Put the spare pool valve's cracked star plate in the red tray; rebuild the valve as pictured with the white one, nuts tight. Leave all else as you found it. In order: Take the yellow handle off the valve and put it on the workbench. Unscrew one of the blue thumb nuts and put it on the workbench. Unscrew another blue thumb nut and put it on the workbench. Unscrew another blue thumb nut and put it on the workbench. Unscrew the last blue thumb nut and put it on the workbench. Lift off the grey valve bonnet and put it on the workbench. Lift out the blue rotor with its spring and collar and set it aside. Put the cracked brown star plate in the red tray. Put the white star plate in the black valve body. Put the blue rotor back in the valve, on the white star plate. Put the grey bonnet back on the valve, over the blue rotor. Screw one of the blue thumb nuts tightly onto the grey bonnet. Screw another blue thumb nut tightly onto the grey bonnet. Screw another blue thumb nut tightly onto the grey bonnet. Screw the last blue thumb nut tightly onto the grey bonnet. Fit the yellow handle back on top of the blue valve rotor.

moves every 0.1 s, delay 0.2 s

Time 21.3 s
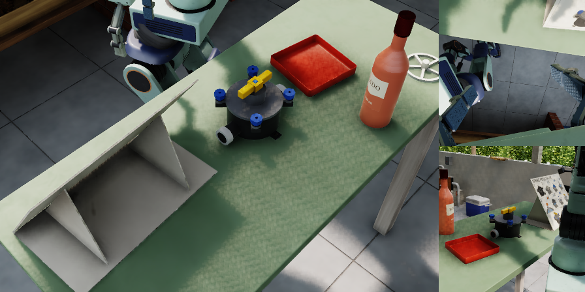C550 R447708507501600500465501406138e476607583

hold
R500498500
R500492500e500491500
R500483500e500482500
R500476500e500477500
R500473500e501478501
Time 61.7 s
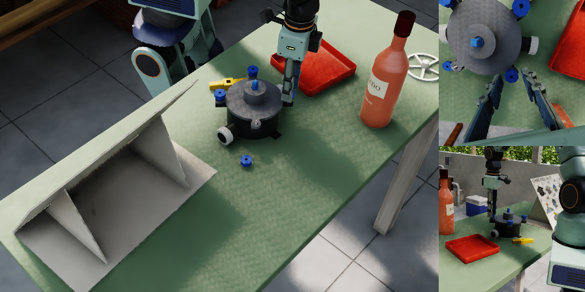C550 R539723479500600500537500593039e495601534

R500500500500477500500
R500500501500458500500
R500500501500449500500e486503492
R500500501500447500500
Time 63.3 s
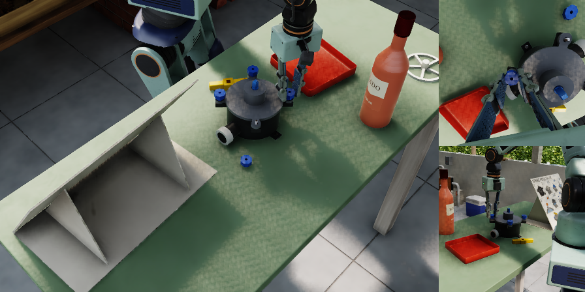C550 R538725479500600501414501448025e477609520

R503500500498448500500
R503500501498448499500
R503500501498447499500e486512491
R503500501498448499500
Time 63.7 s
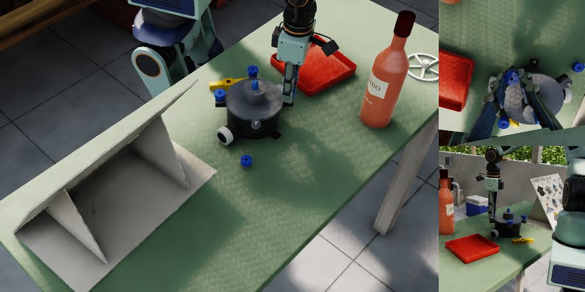C550 R538725479499600501476501403025e471614515

R503500501499447499500
R503500502499447499500e486515491
R503500502499446498500
R503500502499447498500
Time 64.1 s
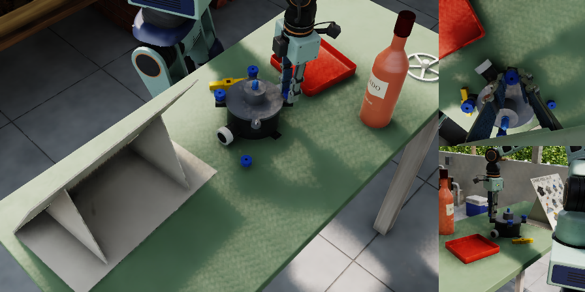C550 R538725478499600501551502414025e466620511

R503500502499447498500e487516492
R503500502500448498500
R502500502500447498500e488518492
R502500502500451498500
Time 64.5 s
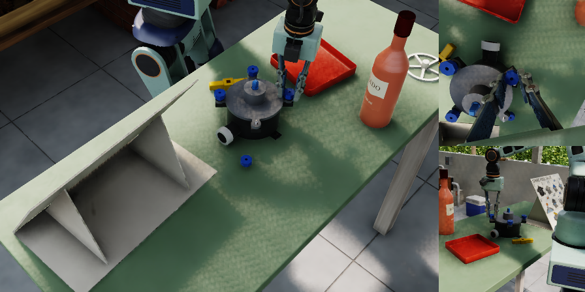C550 R538725478499600500597501476025e461627507

R502500502500469498500
hold
hold
hold
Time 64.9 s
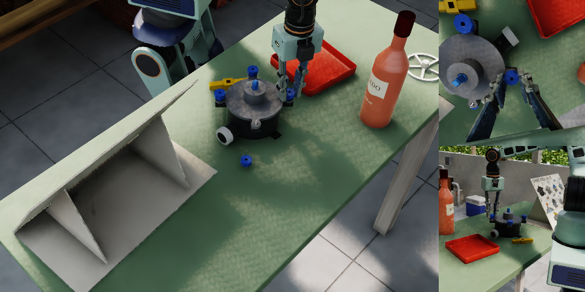C550 R538725478499600500592501540025e458632504

R502500502500504498511
R502500502501510498500
R502500502501528498500e500494503
R502499502500547499500
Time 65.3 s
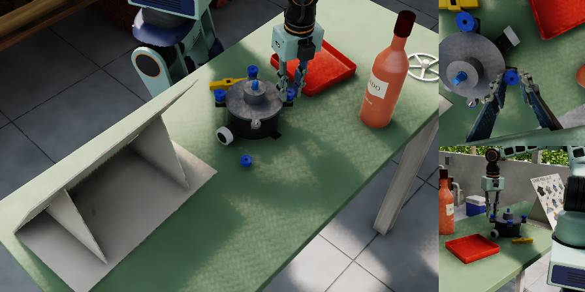C550 R538725478499600499592501540025e458632504

R500500502500555499500e507483509
R499501501501556499500
R499500500501557499500e509484509
R501499499500557500500
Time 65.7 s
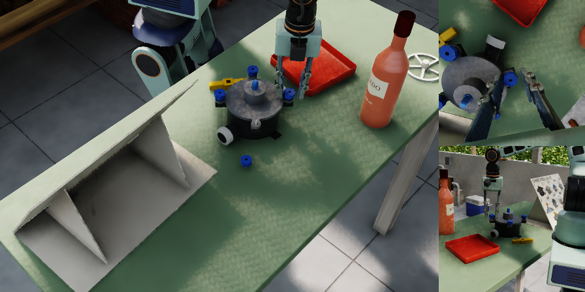C550 R539724479500600499599500483036e460627507

R500500500500556500500
R500500500501556500500e512484510
R499500500501556499500
R500500499500556500500
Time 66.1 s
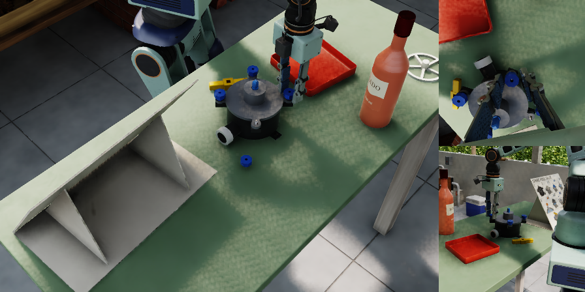C550 R539725479500600500553500415036e465619511

R500500500500555500500e514487511
R501499500500556500500
R499500500501556499500
R500499500500556499500e514489511
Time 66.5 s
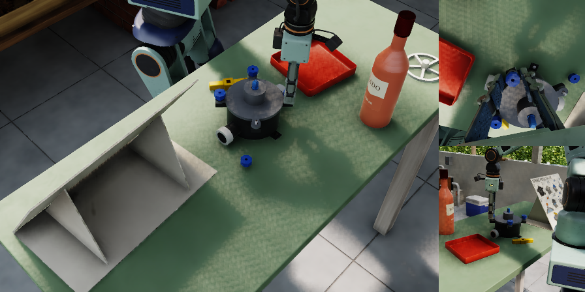C550 R539725479500600500473500404036e471613516

R500500500500555500500
R499500500501555500500
R500500500501555499500e514492510
R500500500500557500500
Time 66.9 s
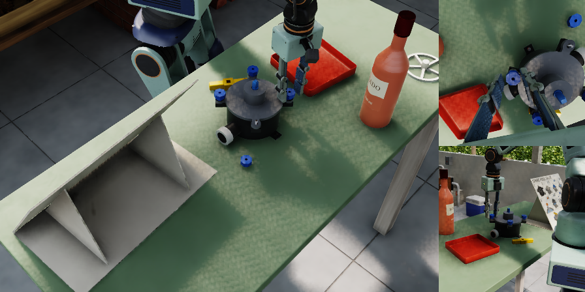C550 R539725479500600500410500456036e478608521

R500500500500556500500
R500499500500555500500e513494509
R499500500500556500500
R499500499500556500500
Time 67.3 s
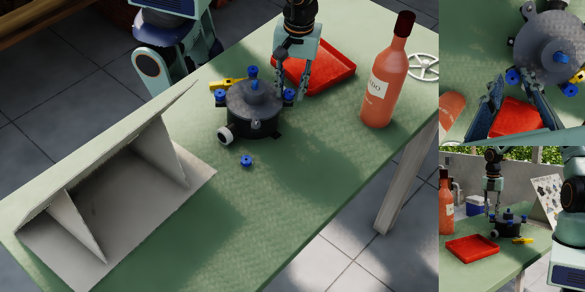C550 R539725479500600500407500537036e485604526

R500500500500556500500e513496509
R500500500500556499500
R500500500500556499500
R500500500500552500484
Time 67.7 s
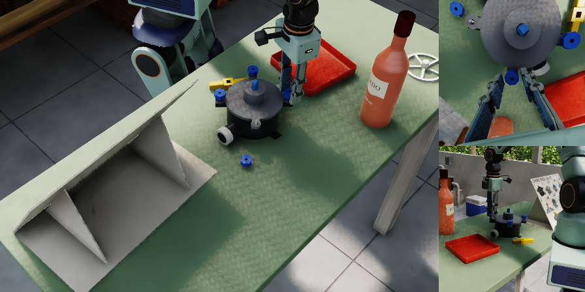C550 R539725479500600500465500594036e490603530

R500500500500528500500
R500500500500501500500e498500499
R499500500500474501500e491501494
R500500501500454501500
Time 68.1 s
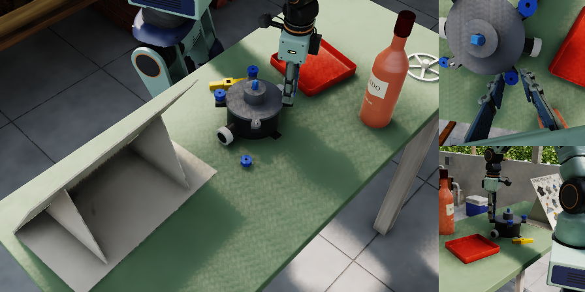C550 R539725479501600500531500595029e495601533

R500500501500445500500
R500500500500444500492
R500500500500444500500e484505490
R500500500500444500500
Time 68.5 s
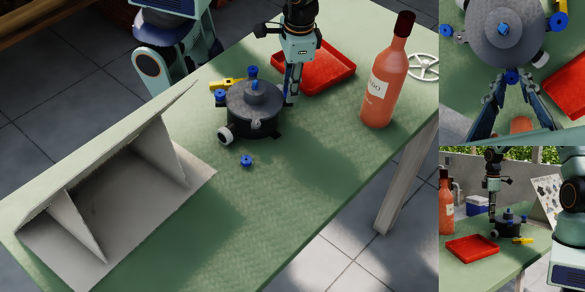C550 R539725479500600500475500597026e491602530

R500500500500445500500
R500500500499445500500e485506490
R501500499499443500500
R501500499499444500500
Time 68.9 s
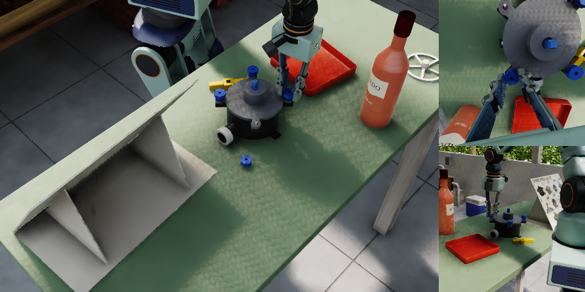C550 R539725479500600500412500547026e485604526

R502500499499444500500e485509489
R502500499499445500500
R502500499499444500500e485511489
R503500500499444500500
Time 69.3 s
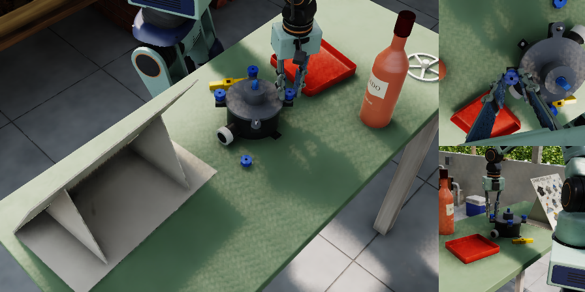C550 R538725479500600501406500465026e478608521

R503500500499445500500e486512489
R503500500499444500500
R503500500498444500500e486513489
R503500501498444499500
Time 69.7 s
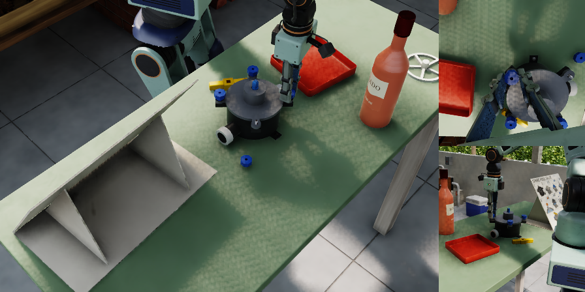C550 R538725479500600501463501407026e471613516

R504500501499444499500
R504500502499443499500e487516490
R503500502499444499500e485518490
R503500502499444499500
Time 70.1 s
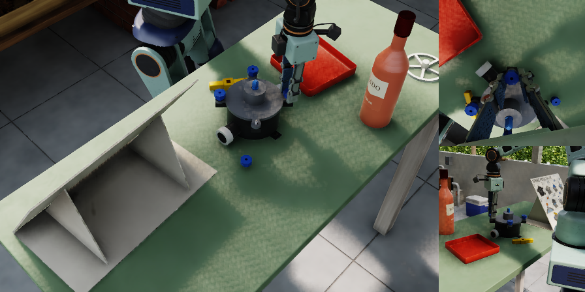C550 R538724478499600501544501410026e466619511

R503500502499444499500
R503500503500444499500e488517491
R503500503500443499500
R502500503500448499500e490517492
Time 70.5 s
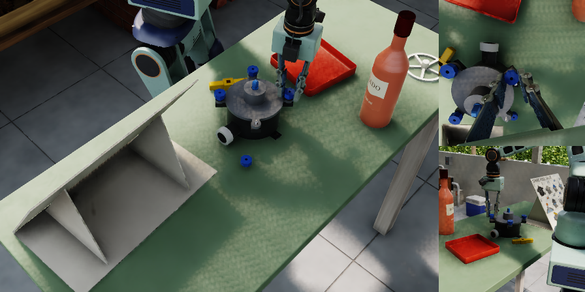C550 R538724478499600500596501471026e461626507

R502500503500466499500
hold
hold
hold
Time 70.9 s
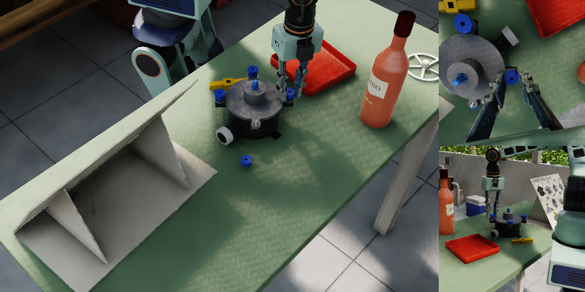C550 R538724478499600500592501540026e458633504

R502500503500503499510
R502500503501510499500
R502500503501529499500
R501499502501547499500e505486507
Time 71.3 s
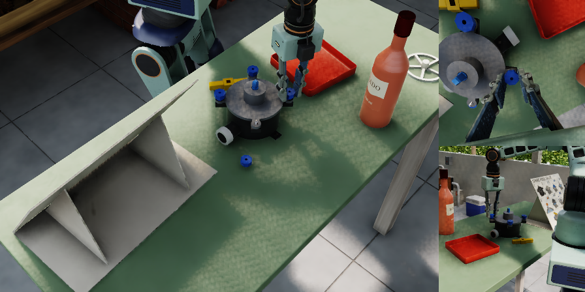C550 R538724478499600499592501539028e458633504

R500500502500555499500
R500501500500556499500e508483509
R500500500501555500500
R500500500501556500500
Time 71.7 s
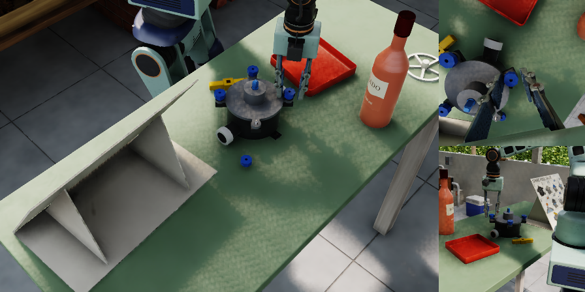C550 R539724479500600499596500472036e460627507

R500500500500556500500e512484510
R500499501500555500500
R499500500501555499500
R500500500501556499500e513485511
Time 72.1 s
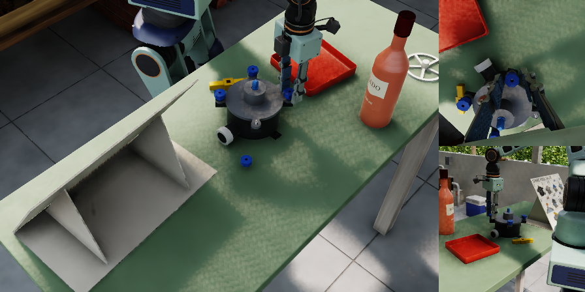C550 R539724479500600500544500410036e465620511

R500500500501555500500
R500499500500556500500e515487511
R500499500500555500500
R499500500500557500500
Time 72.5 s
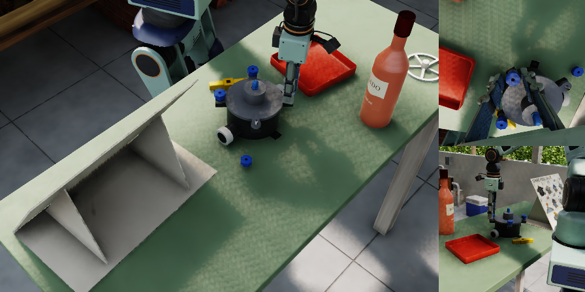C550 R539724479500600500463500407036e471613516

R500500499500556500500e516490511
R500500500500555500500
R500500500500557499500
R500500500500555499500e514492509
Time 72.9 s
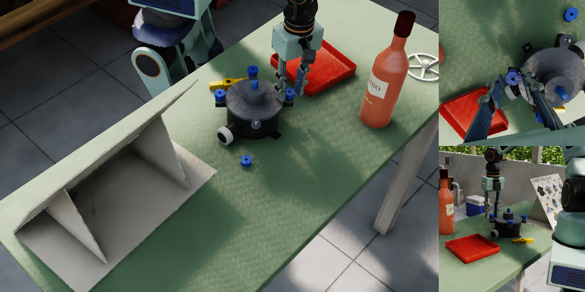C550 R539724479500600500406500466036e477608521

R500500500501556500500
R500500500501557500500
R500500500500556500500e513495510
R500500500500556500500
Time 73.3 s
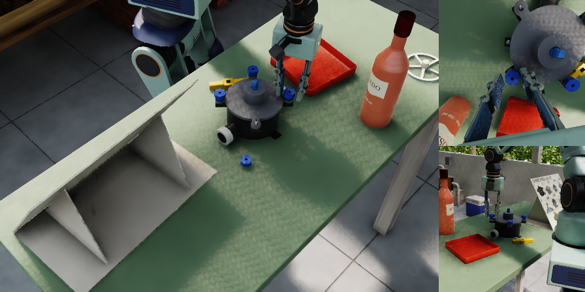C550 R539724479500600500412500547036e484605525

R499500500500555500500
R500500500500556500500
R500499500500556500500e511496508
R500499500499550500483
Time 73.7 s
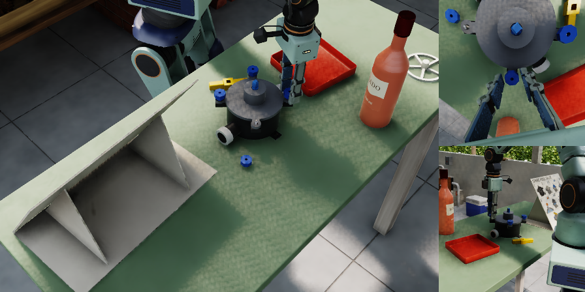C550 R539725479500600500476500597036e490603530

R499500500499529500500
R500501501500502500500
R500500500500475500500
R500500501500456500500
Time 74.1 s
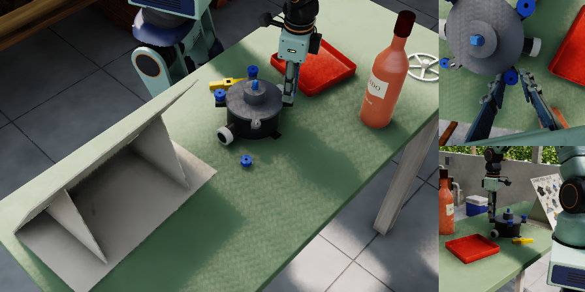C550 R539724479500600500532500595027e495601533

R500500500500449500500e486504490
R500500500500449501500
R500500500500449501500
R501500500500449501500e486505490
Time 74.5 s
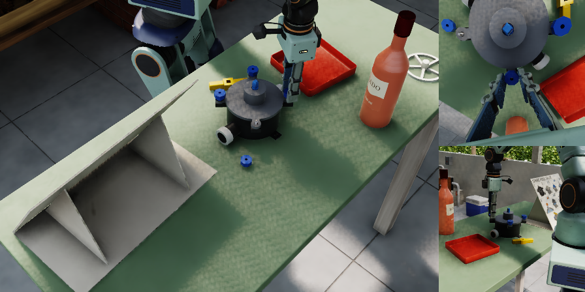C550 R539724479500600500469500595026e491602530

R501500500500448501500
R501500500500448500500
R501500500500448501500
R501500500500448501500e486508490
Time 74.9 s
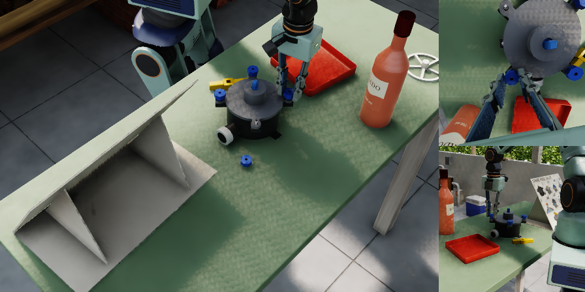C550 R539724479500600500412500547026e485604526

R501500500499448501500
R502500500499448501500
R502500500499448501500e487509489
R502500500499448501500
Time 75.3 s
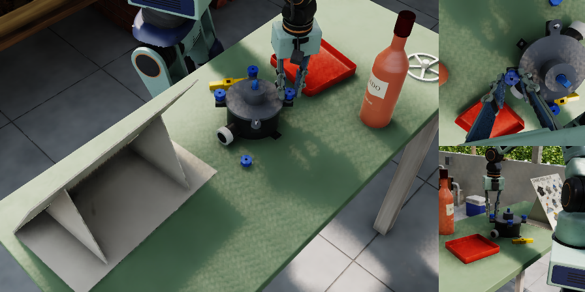C550 R538724479501600500404501471026e479607522

R502500500499448500500
R502500500499449500500e487511490
R503500501499448500500
R503500501498448500500e487513490
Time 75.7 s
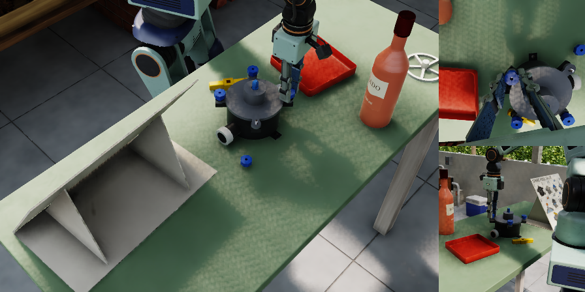C550 R538724479500600501451501413026e473611518

R503500501498449500500
R503500501499449499500
R503500501499448499500e487514491
R503500501499447499500
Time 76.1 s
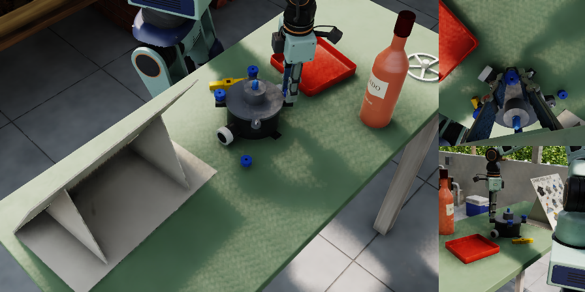C550 R538724479499600501526501403026e467617513

R503500502499447499500e487516490
R503500502499448499500
R503500502499448499500
R503500502499452499500e489516493
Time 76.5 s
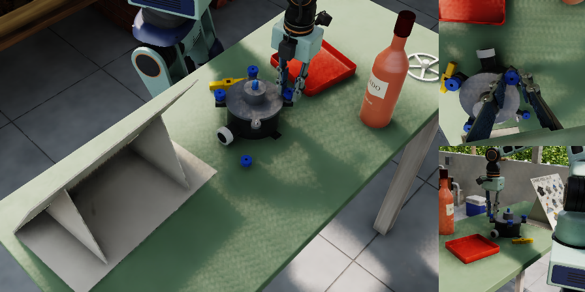C550 R538724478499600501586501450026e462624508

R502500502500470499500
R502500502500488499500
hold
hold
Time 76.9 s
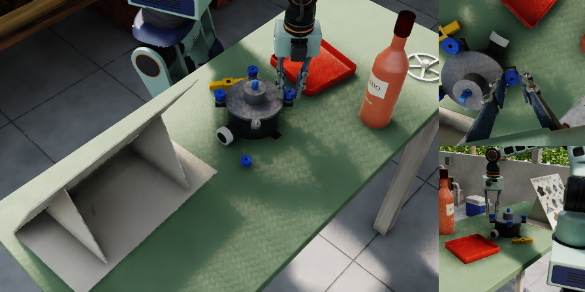C550 R538724478499600500600501503026e459630505

R500500500500500500500
hold
hold
hold
R501500501500504499510
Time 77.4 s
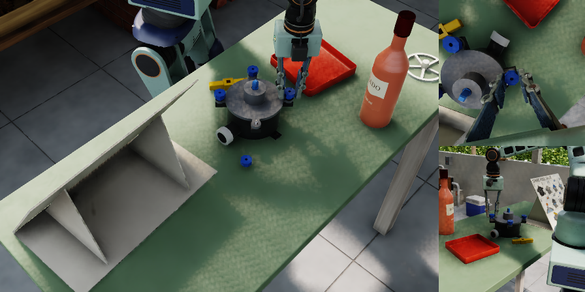C550 R538724478499600500600501504026e459630505

R502500502500511499500
R502500502500527499500
R502500502501542499500e505488506
R500499500500551499500
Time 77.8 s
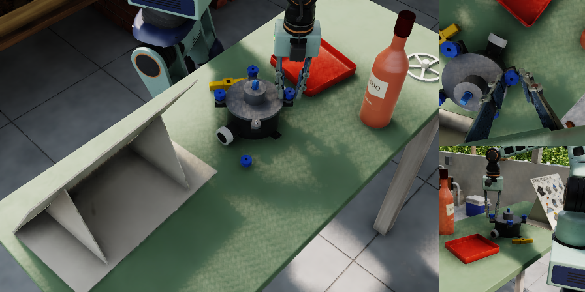C550 R538724479499600500600501492036e459629506

R499500499500551500500e509485509
R500500500501551500500
R500500500501553499500
R500499500500552500500e511484510
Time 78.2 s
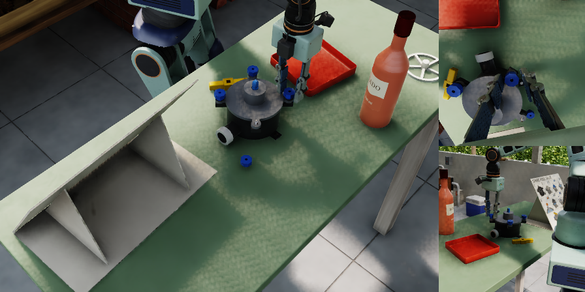C550 R539724479500600500569500427037e463623509

R500500500500551500500
R500500500500552500500
R500500500501552500500e513487511
R500499500501552499500
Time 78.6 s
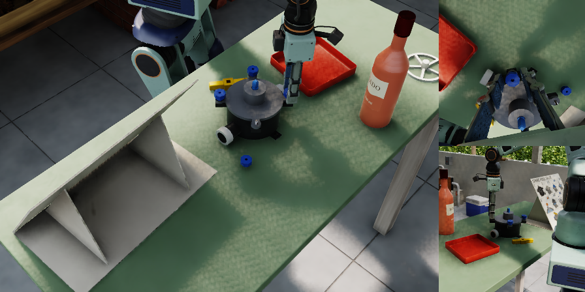C550 R539724479500600500497500400037e468616513

R499500500500551500500e512489510
R500500500500551500500
R500500500500551500500
R500500500500551500500
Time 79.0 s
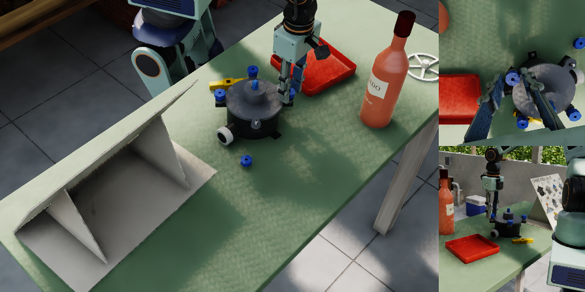C550 R539724479500600500428500431037e474611518

R500500500500551500500e512493509
R500500500500552499500
R500500500500552499500
R500499500500551500500
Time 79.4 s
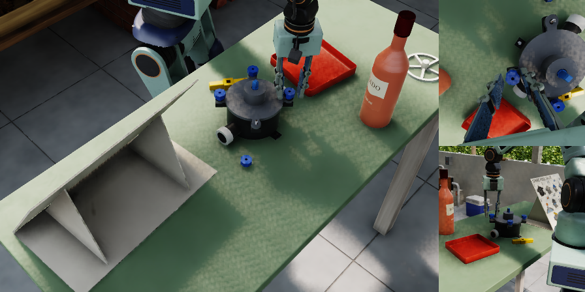C550 R539724479500600500400500501037e480607523

R500500500501552500500e512495508
R500500500500551499500
R499500500500552500500
R500500500500552500500e512496507
